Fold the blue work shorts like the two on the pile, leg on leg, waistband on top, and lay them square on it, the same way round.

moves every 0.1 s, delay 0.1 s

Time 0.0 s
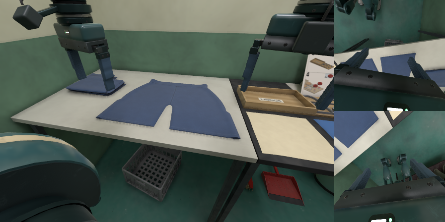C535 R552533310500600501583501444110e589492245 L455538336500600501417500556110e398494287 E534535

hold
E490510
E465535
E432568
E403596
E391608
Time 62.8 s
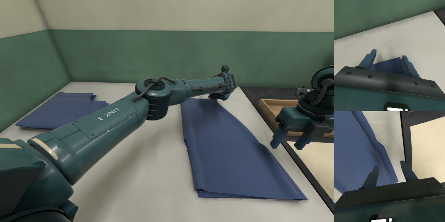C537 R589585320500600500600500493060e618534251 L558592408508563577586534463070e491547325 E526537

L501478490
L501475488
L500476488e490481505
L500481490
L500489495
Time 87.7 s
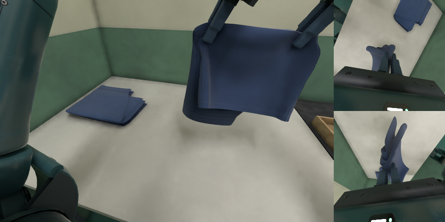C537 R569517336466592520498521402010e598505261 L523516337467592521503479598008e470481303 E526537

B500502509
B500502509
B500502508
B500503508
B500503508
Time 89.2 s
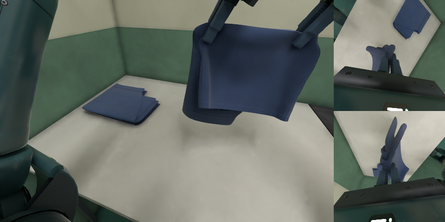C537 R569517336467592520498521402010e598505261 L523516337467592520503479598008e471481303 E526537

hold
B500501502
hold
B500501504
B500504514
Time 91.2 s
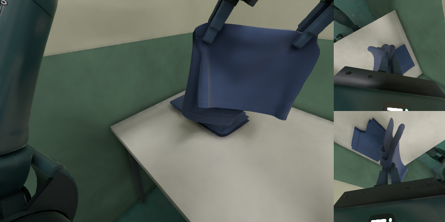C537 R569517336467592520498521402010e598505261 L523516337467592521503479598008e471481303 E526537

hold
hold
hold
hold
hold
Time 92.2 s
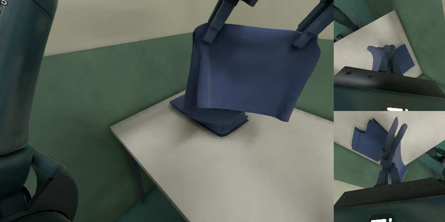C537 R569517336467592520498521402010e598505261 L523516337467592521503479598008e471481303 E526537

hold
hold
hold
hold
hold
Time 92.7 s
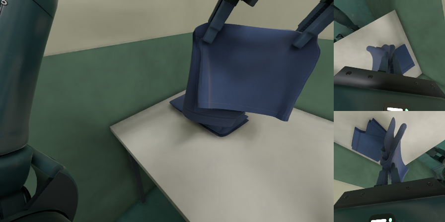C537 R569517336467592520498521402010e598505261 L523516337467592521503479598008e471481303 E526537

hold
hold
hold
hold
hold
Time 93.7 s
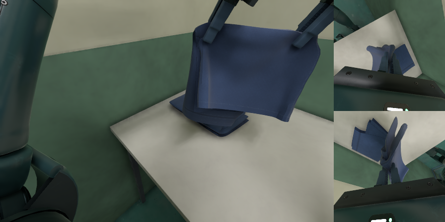C537 R569517336467592520498521402010e598505261 L523516337467592521503479598008e471481303 E526537

hold
hold
R501500504502502500500 L501501506502501500500
R502501508504503500500 L502502512504503500500
R503502510505504500500 L503503517505504500500
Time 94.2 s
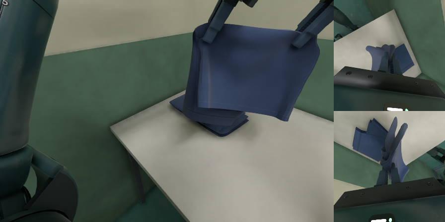C537 R570517337467592522496522403010e598505261 L523517339467592523504477597008e471481303 E526537

R503503511505504500500 L503503518505504500500
R503503512506505499500 L503503519506504500500
R503503513507505499500 L504503521507505499500
R503503514507505499500 L504503523507505499500
R504504515507505499500 L504503524507505499500e501502502
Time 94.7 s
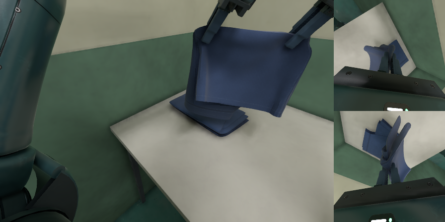C537 R571518343470589534489532406010e600507260 L525518349470589534512468594008e471483305 E526537

R504504516508506499500 L505503526508506499500e500501502
R505504516508507499500 L506503527508507498500e499502503
R504503517508507498500 L506503527508507498500
R504504518508507498500 L506503529509506498500
R504503518509507497500 L506503529509506498500
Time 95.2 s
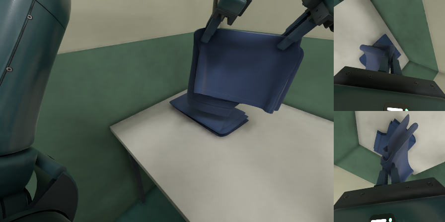C537 R573520352477584549479545413010e602509260 L528520363477584549521455587008e471485307 E526537

R505504518509507497500 L507504529509507497500
R504504518509507497500 L508504530509508497500
R504504519509507497500 L508504531509508497500e498504506
R505504519509507497500 L508504531510507497500e497506507
R505504519509507497500 L508503530510507496500e495511512
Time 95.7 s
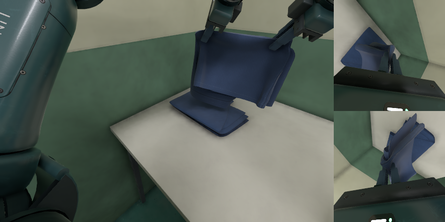C537 R575523362488576564471559424010e603510260 L532523378488576563529442576008e470488311 E526537

R504503519509507496500 L509504530509508496500
R504503519509508495500 L509503531509508496500
R504503519509508495500 L509503530509507496500
R504503518508507496500 L509503529509507496500
R504504518508507496500 L509503528509507495500
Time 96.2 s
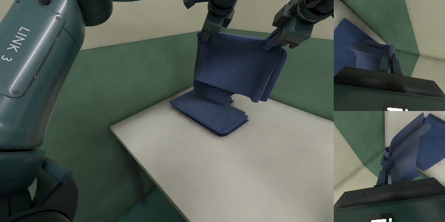C537 R578524372502565576467572439010e601511262 L537525394501566575533429562008e469494317 E526537

R504503518508507495500 L509503528509507495500
R503503517507507495500 L509502528508507495500e500510508
R503503517507507495500 L509502527508507495500e500510507
R503503516507507495500 L509502525508507495500e500511507
R503503516507507495500 L509503525507507495500e501513508
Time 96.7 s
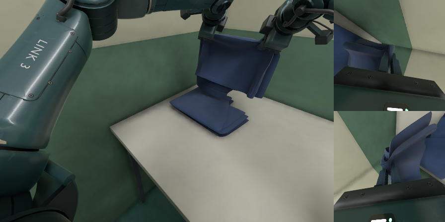C537 R579527381517554582467582453009e597512266 L541526408516554582533418547008e469500321 E526537

R503502516507506495500 L509502524507507495500
R503502514506506495500 L508501522507506495500
R503502513505506495500 L508501520506505495500
R502502513505505495500 L508502520505505495500
R502502512505505495500 L507502518505505496500
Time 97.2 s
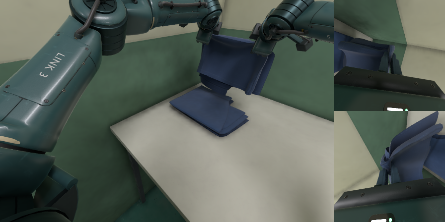C537 R581528389530543585469589465009e590513271 L546528420530544585531411535008e470507325 E526537

R502501511504505496500 L507501516505505496500
R501501509504504497500 L507500514505504496500
R501501508503503497500 L506500513504504497500
R501500505502502498500 L503500508
R500499502501501499500 L500499503501501499500
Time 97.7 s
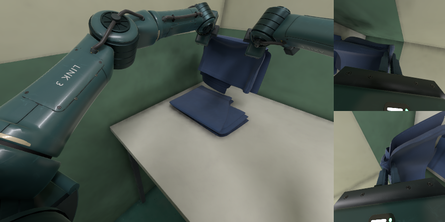C537 R581529394538536585473592473009e584516276 L549529428539536585528408527008e474515327 E526537

L500499500501500499500
R500500499
hold
hold
hold
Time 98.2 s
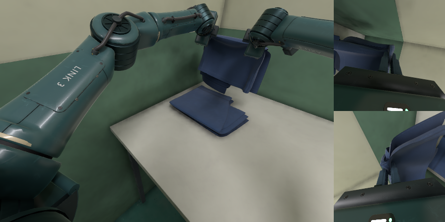C537 R581529394539535585473593474009e583516276 L549529428539535585527407526008e474516328 E526537

hold
hold
hold
hold
hold
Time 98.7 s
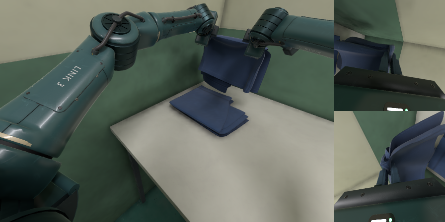C537 R581529394539535585473593474009e583516276 L549529428539535585527407526008e474516328 E526537

L500499500
hold
hold
hold
hold
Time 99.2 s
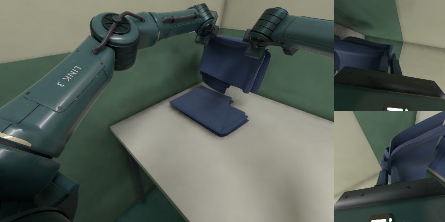C537 R581529394539535585473593474009e583516276 L549529428539535585527407526008e474516328 E526537

hold
hold
hold
R498506497 L498506498
R496513495 L495513496
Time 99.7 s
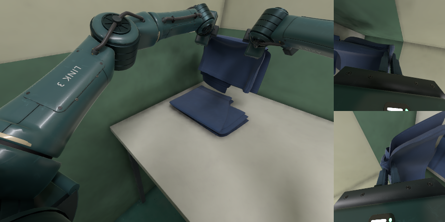C537 R581529394539535585473593474009e583516276 L549529428539535585527407526008e474516328 E526537

R494517495 L494517496
R494517495 L494517495
R494519494 L493519494
R493521492 L492520493
R491522492e504502499 L491522493e482507506
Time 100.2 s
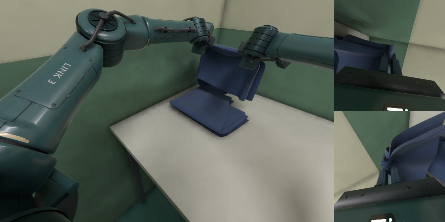C537 R578539392539535585473593474009e586518275 L546539425539535585527407526008e467514329 E526537

R491522492 L491522493e481511507
R491521491 L490522491e481509506
R490521489 L490521490e482506504
R489520489 L489520490
R489519490 L489519491
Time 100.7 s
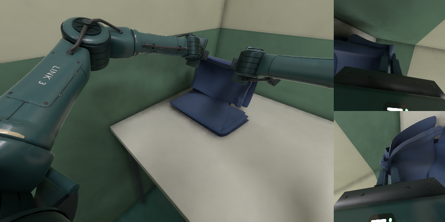C537 R573550387539535585473593474009e588520275 L541550420539535585527407526008e458517332 E526537

R493512494 L493512494
hold
hold
hold
hold
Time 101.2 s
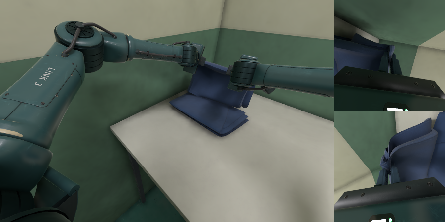C537 R571554385539535585473593474009e589521275 L539554418539535585527407526008e454519333 E526537

hold
hold
hold
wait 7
Le505490497
Le509483494
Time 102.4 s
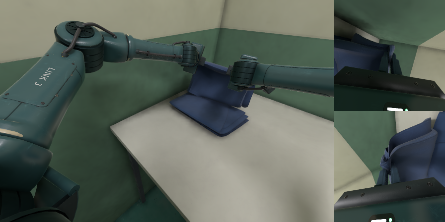C537 R571554385539535585473593474009e589521275 L539554418539535585527407526008e454519333 E526537

Le511480492
L499500501e512482492
L499499501e513482491
Le512486492
L499499500501499500500
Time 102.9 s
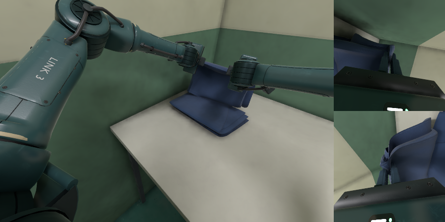C537 R571554385539535585473593474009e589521275 L539554418540535585527407526008e459510329 E526537

hold
hold
hold
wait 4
R503492502501500499500 L503492503501500499500
R505485505 L505484505501500498500e500502501
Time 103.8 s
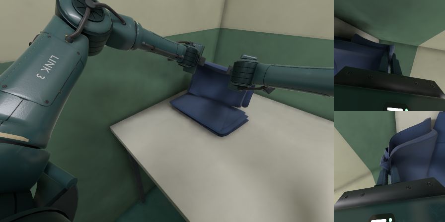C537 R571554385539535585473593474009e589521275 L539554418539535585527407526008e461508328 E526537

R507480506502500498500 L507479506502500498500e499505503
R506480506502500498500 L506480507502500498500e499507503
R507480506502500498500 L507481507502500498500e501507503
R507480506502500498500 L507480506502500498500e502506503
R507480506502500498500 L507480506502500498500e503507503
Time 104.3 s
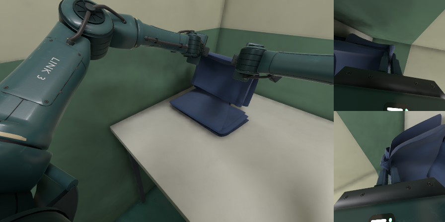C537 R574544388540531586476594477009e588519275 L542544422540532586524406523008e461510329 E526537

R507482506502500498500 L507481506502500498500e504507502
R508487507502500498500 L508487507503500498500e507509502
R510492508502500498500 L509492508503500498500e510511503
R510497508502500498500 L510496509503500498500e511514503
R510497508502500497500 L510496509503500498500
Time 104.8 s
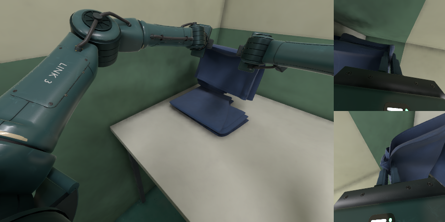C537 R579537392541527587479596480009e586517275 L546537425541527587521404520008e464515330 E526537

R509497508502500497500 L510496509503500497500
R509496508502500498500 L509495509
R510497508502501498500 L510496509502500498500
R510497508502501498500 L510495509503500498500
R510497508502500498500 L510496509503500497500
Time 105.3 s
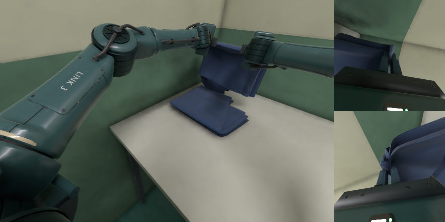C537 R584536396542523588483597483009e585520276 L551536430542523588518403517008e472520330 E526537

R508497508502500498500 L508497508503500497500
R505502505502500498500 L505502505
R502509502 L502508502
R501512500 L501511501
R500512499 L500512500
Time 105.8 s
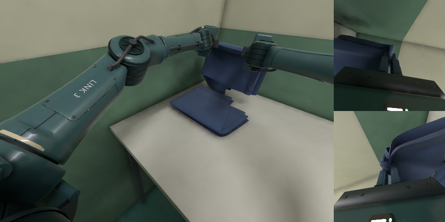C537 R587538399542519588485598486009e583522278 L554538432542519588515402514008e479525329 E526537

R500512499 L500511500
R500512500 L500512500
R500512500 L500512501
R500512500 L500512501
R500512499 L500511500
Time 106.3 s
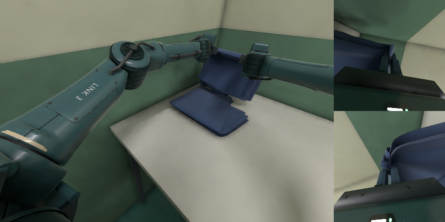C537 R586544399542519588485598486009e584525278 L554544433542519588515402514008e478528330 E526537

R500512499 L500512499
R498512498 L497512499
R496511496 L495511498500500500500
R495511495500500501500 L495510496
R495511495499500501500 L495511495
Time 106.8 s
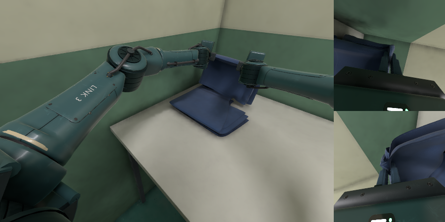C537 R585550398542519589485598486009e585528279 L553550432543520588515402515008e476530331 E526537

R495512495 L495512496
R495512495 L495512496499500500500e493498502
R496512495 L495511496499500501500e493497501
R495510495 L495510495
R494507494499500501500 L493508494
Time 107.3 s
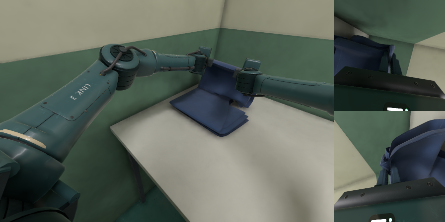C537 R583556396542520588484598485009e586530278 L551556429543521588516403515008e471530333 E526537

R492504493 L491505493
R491502491499500501500 L491502492500500501500
R490502491499500501500e501494499 L491502492499500501500
R491502492 L491502492499500501500
R491502492499500501500 L490502492499500501500
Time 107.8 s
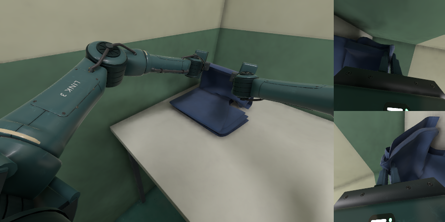C537 R579558392542523588483597483009e588529277 L546559425542522588517403517008e464529334 E526537

R491503491 L490502492
R492502492 L492503492
R495501495 L495502495
hold
hold
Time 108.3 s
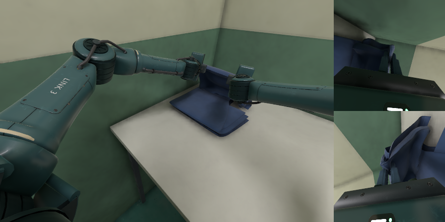C537 R575560388541524588482597483009e588528277 L542560422542523588518403517008e458527335 E526537

hold
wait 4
R496499496499500501500 L497498497499499501500
R493498493 L493497494
R491496492499501501500 L490496492499500501500
R491497492499501501500 L490498492499500501500
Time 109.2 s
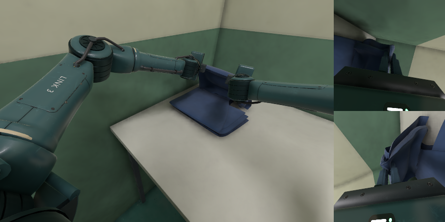C537 R573559387541525588481596482009e589527277 L541559420541525588519404518008e456526334 E526537

R490497492498500501500 L491497492499500501500
R491497491 L491497492499500501500
R491499491499500502500 L490499492499500502500
R490502491498500502500 L490503491499500502500
R490504491498500502500 L490503491498500502500
